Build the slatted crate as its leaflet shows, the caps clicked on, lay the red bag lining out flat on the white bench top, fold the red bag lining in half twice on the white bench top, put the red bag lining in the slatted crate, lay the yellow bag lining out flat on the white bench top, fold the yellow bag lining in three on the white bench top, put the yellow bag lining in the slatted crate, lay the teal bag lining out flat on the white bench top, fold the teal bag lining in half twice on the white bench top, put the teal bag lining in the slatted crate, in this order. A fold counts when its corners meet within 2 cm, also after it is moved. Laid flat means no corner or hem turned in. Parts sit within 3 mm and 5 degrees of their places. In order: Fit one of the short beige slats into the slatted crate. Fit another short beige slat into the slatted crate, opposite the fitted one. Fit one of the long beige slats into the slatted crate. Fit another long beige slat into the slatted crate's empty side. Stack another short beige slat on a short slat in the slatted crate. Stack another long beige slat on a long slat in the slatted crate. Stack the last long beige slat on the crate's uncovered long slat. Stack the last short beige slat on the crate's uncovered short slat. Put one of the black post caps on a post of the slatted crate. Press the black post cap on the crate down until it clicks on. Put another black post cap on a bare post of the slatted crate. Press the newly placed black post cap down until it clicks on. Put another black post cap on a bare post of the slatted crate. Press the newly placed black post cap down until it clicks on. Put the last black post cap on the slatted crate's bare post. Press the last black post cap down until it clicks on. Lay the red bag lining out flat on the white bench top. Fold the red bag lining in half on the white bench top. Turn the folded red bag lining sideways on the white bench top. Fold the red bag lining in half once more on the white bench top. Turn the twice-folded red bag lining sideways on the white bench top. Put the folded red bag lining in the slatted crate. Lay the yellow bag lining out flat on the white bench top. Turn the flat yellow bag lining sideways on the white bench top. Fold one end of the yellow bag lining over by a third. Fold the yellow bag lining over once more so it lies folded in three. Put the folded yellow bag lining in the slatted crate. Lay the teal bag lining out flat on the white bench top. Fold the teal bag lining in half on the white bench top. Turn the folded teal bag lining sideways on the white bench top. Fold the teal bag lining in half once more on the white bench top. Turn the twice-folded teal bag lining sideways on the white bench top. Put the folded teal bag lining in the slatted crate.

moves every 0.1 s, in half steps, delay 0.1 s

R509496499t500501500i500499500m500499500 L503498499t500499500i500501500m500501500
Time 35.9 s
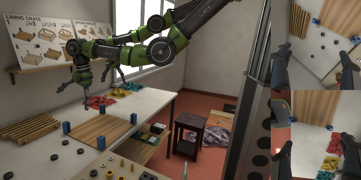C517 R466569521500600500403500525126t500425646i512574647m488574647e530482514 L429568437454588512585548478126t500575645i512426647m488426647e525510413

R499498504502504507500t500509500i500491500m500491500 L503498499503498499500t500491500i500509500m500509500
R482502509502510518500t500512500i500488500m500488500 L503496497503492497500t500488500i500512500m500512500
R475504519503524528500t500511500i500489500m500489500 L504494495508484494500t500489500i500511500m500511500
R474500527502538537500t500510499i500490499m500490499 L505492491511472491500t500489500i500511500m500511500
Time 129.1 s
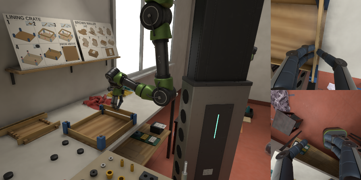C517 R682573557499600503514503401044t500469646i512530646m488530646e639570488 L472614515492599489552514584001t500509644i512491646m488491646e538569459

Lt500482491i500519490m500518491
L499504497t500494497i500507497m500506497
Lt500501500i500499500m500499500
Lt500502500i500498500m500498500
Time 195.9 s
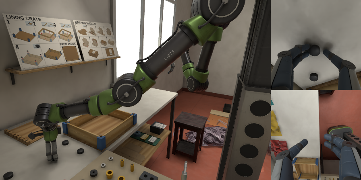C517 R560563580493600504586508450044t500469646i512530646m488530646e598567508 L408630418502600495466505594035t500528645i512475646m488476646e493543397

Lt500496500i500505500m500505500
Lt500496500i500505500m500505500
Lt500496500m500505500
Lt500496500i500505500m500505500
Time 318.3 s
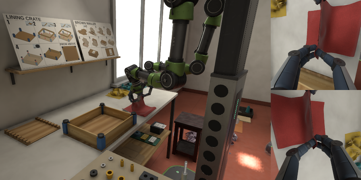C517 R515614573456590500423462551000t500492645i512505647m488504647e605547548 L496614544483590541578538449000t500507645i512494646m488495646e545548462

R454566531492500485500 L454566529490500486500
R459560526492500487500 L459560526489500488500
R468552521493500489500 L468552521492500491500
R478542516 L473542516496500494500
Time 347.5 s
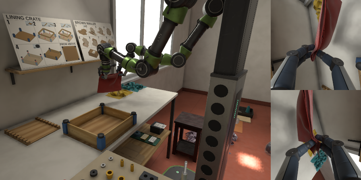C517 R469571584443570543454430554000t500492645i512506646m488506647e575537550 L440571559467570563546571446000t500504645i512490647m488485646e516539481

Lt500491496i500510496m500504499 B491523550
Lt500490495i500511495m500505498 B488529560
Lt500488494i500512495m500507498 B487531565
Lt500493497i500509497m500503499 B487530564
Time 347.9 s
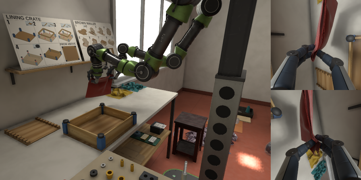C517 R453571554437570534447429547000t500492645i512506646m488506647e565537539 L427572525458570558553571453000t500504645i512490647m488485645e515539463

Lt500494497i500508497 B489526557
B491520544
B495512527
B498504511
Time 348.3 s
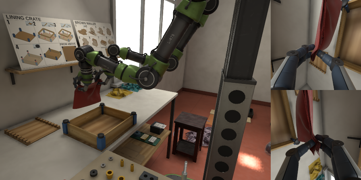C517 R441571518433570524440429537000t500492645i512506646m488506647e553537519 L420571485450570551560571462000t500504645i512490647m488485646e517539435

hold
hold
hold
hold
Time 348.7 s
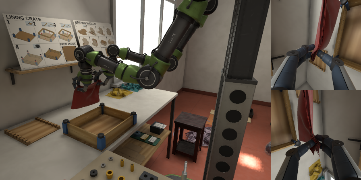C517 R440572519433570523440430538000t500492645i512506646m488506647e552537519 L420572487449570550560571462000t500504645i512490647m488485646e517539435

hold
hold
hold
hold
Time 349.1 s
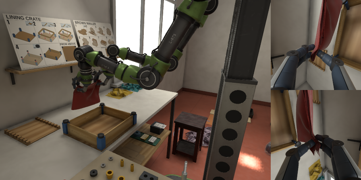C517 R440571518433570524440429537000t500492645i512506646m488506647e552537518 L420571485449570551560571462000t500504645i512490647m488485646e517539434

hold
hold
hold
hold
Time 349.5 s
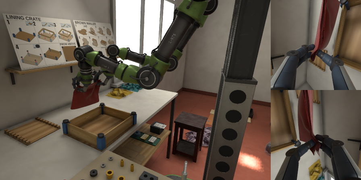C517 R440571518433570524440429538000t500492645i512506646m488506647e552537518 L420572486449570551560571462000t500504645i512490647m488485646e517539434

hold
hold
hold
hold
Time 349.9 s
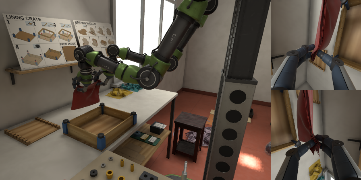C517 R440571518433570524440429537000t500492645i512506646m488506647e552537518 L420572485449570551560571462000t500504645i512490647m488485646e517539434

hold
R500498500 L500498500
R489500502 L489500502
R472504507 L470502507
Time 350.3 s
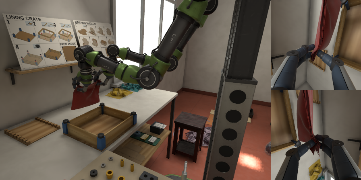C517 R440571518433570524440429537000t500492645i512506646m488506647e552537518 L420572486449570551560571462000t500504645i512490647m488485646e517539434

R449514512498500499500 L450512510499500497500
R435526516497500497500 L434524514
R444548515494498492500 L443548512496498492500t500493497i500509497
R465566509493498489500 L464566507493498489500t500491496i500510496m500504499
